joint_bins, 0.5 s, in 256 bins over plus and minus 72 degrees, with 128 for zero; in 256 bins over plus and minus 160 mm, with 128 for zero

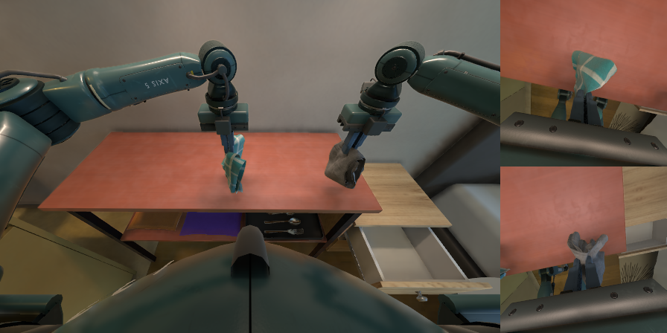R joints 94 56 -85 102 94 -97 47, 458 -274 962, 0 1 -100, -1 -100 -1, 8. L joints 93 24 -84 93 -86 96 -110, 461 58 963, 0 -1 -100, 0 -100 1, 3. Torso joints 339. Base. Head 0 47. Camera 109 -1 1267, 68 0 -73, 0 -100 0

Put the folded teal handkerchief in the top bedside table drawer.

128 128 128 128 128 128 128 15 128 128 128 128 128 128 128 10 128 110 60 128 128 128
